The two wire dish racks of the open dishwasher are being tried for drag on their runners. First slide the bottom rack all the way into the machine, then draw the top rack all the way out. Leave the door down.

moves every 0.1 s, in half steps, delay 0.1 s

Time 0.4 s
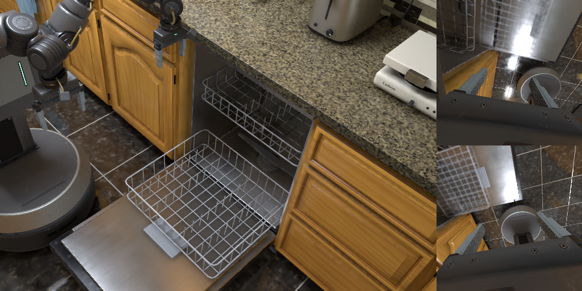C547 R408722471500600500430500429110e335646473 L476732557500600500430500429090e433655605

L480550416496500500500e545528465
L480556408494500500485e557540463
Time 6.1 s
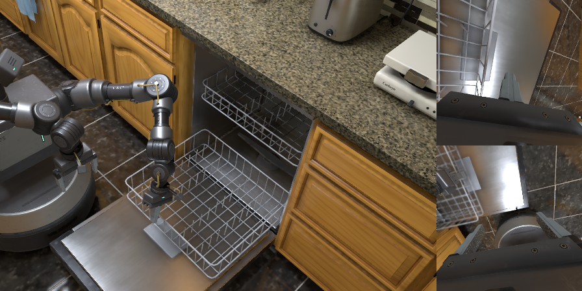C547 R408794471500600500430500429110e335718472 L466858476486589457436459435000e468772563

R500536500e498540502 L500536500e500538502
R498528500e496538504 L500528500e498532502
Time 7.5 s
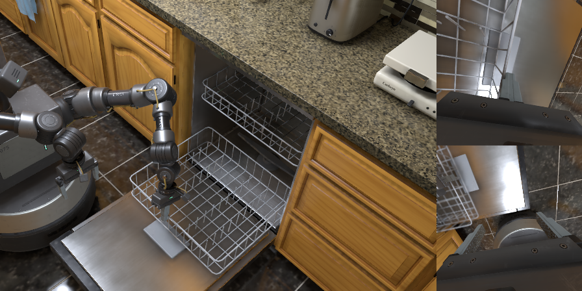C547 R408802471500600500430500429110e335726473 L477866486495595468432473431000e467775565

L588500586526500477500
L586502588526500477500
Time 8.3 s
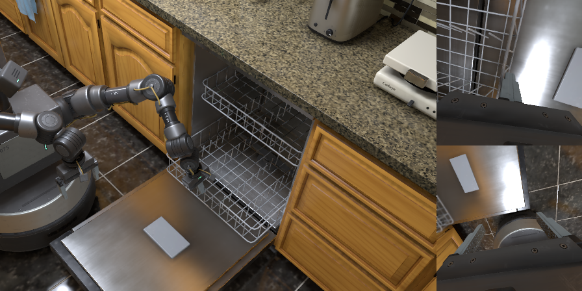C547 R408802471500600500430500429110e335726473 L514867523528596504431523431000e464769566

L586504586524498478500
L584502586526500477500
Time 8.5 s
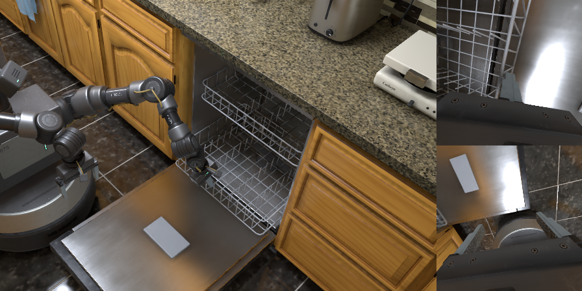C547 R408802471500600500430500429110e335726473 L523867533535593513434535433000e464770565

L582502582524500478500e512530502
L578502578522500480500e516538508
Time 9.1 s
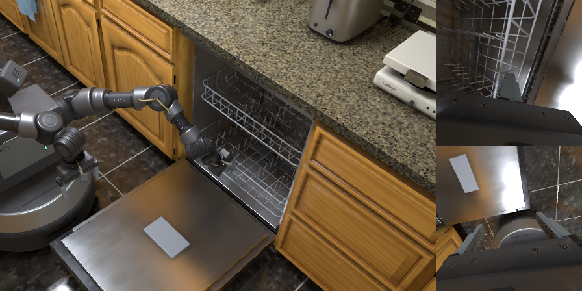C547 R408802471500600500430500429110e335726473 L544868555551580532443559443000e468779565

L514500514504500496500
hold
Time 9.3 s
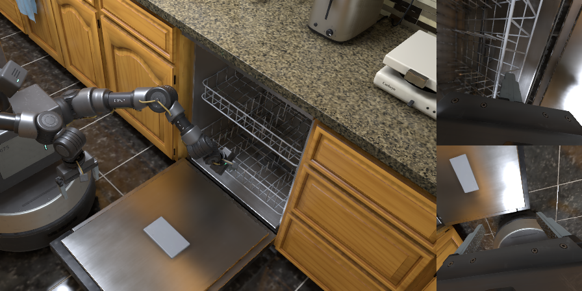C547 R408802471500600500430500429110e335726473 L546868557553578533444561444000e468780565

L506500504
hold
L504498502
L494486490498502496500e500492512
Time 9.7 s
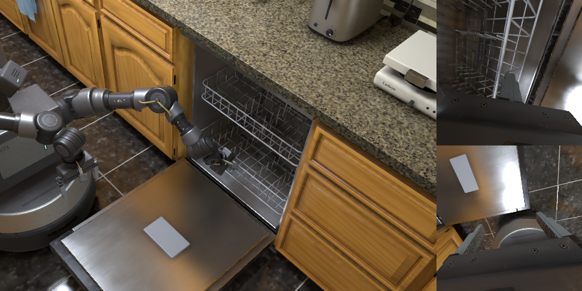C547 R408802471500600500430500429110e335726473 L546868557553578534444562444000e468780564

L479470474496502496510e496480518
L465444459496504496507e488460516
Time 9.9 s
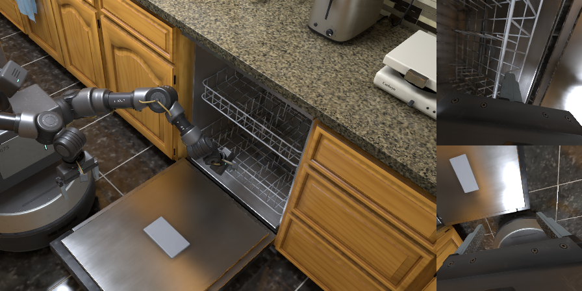C547 R408802471500600500430500429110e335726473 L546867556554578533445562444000e468780565

L461424453494506496519e484448514
L467406457494506498500e478440518
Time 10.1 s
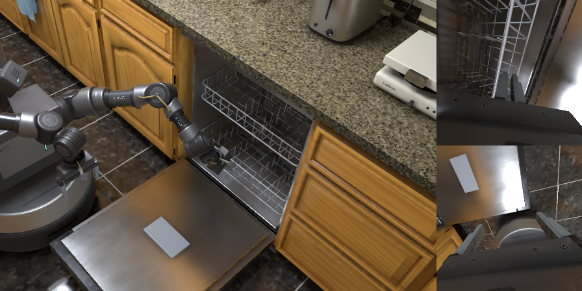C547 R408802471500600500430500429110e335726473 L542862552555578531445562444010e467776567

L475398464494506498529
L487392474494506496500
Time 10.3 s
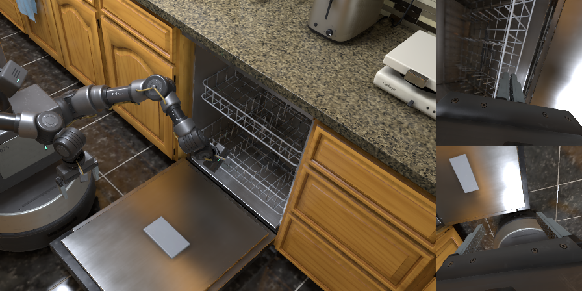C547 R408802471500600500430500429110e335726473 L538852547557578528444561444011e465770569

L498390482494504496524
L506386490492504498500
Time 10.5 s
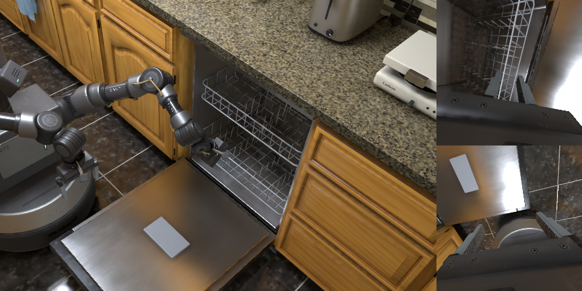C547 R408802471500600500430500429110e335726473 L537841545558577525444560444035e462763571

L510388496492506498500
L516388502494506496500
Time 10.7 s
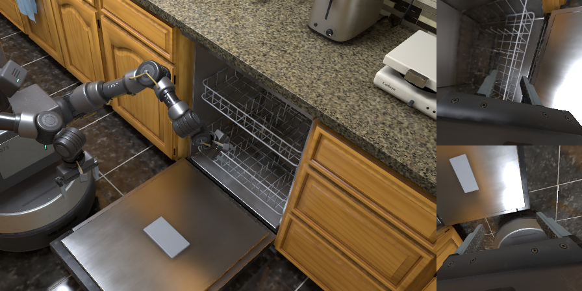C547 R408802471500600500430500429110e335726473 L538826543559578521443559442049e458755574

L522390506494504496500
L528390511494504496500
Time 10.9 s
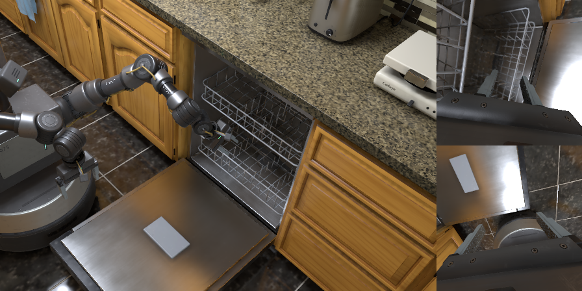C547 R408802471500600500430500429110e335726473 L539817543561577518443559443049e456753574

L532392515492506494500
L536394519490508494500
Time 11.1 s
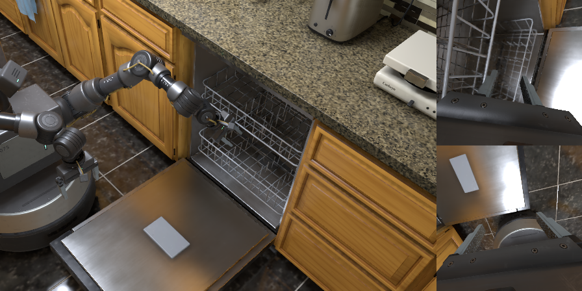C547 R408802471500600500430500429110e335726473 L542806544562577516443558442049e454749574

L540406523490508494500e498498496
L541444527e506512494
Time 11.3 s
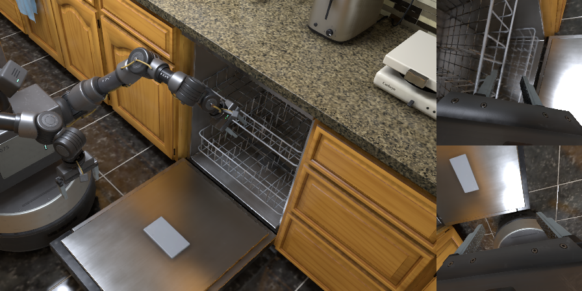C547 R408802471500600500430500429110e335726473 L545795546563577511442557441049e452747574

L537488529498502496500e514518502
L528518523
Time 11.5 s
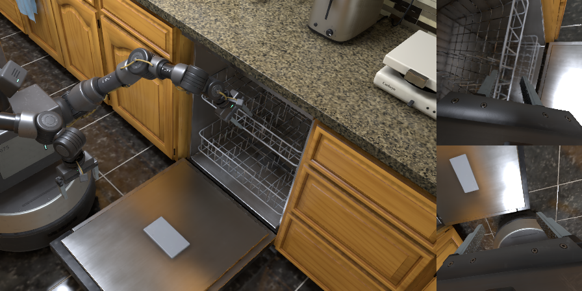C547 R408802471500600500430500429110e335726473 L549788549565576508442556441049e452748573

L520528518
L510522510498500500500
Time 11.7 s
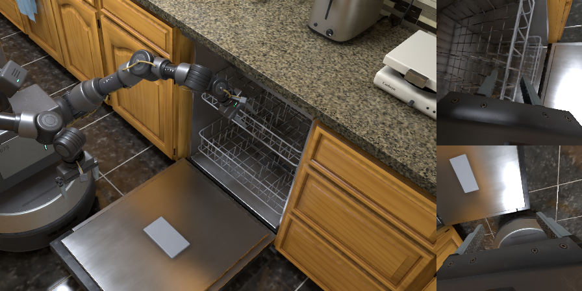C547 R408802471500600500430500429110e335726473 L553789552566575507442556441049e454750574

L504508504
L500500502500500500500
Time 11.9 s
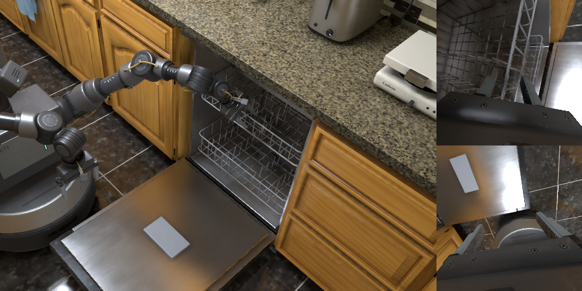C547 R408802471500600500430500429110e335726473 L554792553565575507442556441049e455751576

hold
L500500500500500500460
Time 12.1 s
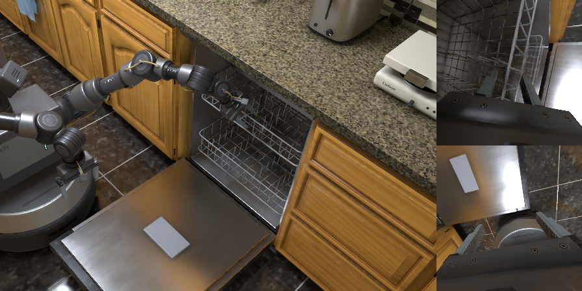C547 R408802471500600500430500429110e335726473 L554792553565575507442556441049e455751576

L500500500500500500460
L500500500500500500460
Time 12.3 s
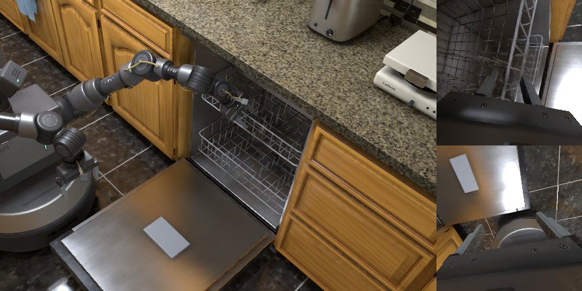C547 R408802471500600500430500429110e335726473 L554792553565575507442556441049e455751576

L500500500500500500460
L498498500500500500468
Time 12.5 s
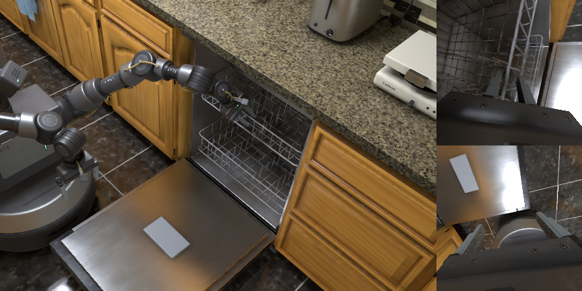C547 R408802471500600500430500429110e335726473 L554792553565575507442556441025e455752576

L500498500
L498498498
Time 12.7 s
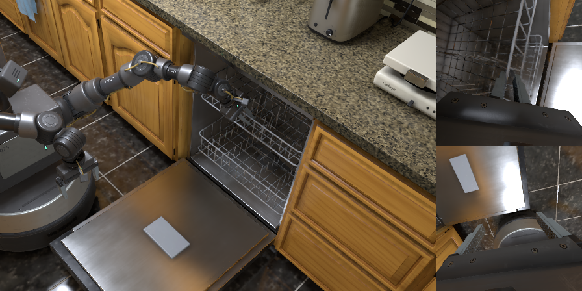C547 R408802471500600500430500429110e335726473 L554792553565576506441555440018e455752576

L486498484498500502500
L467498469494500506500
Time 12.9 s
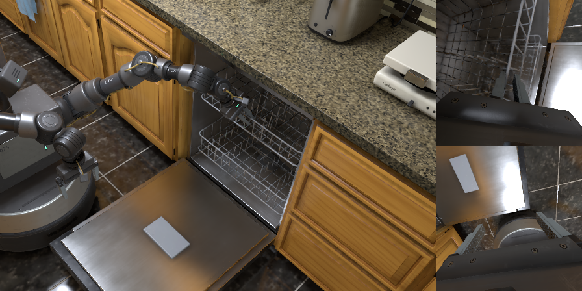C547 R408802471500600500430500429110e335726473 L553792552563578504440552439017e455751575

L449498447488500510500
L435498433484500514500
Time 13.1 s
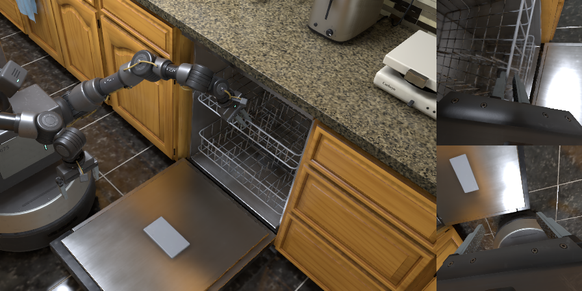C547 R408802471500600500430500429110e335726473 L549792548560580501438547437015e455751575

L424498424482500518500
L420498420482500518500
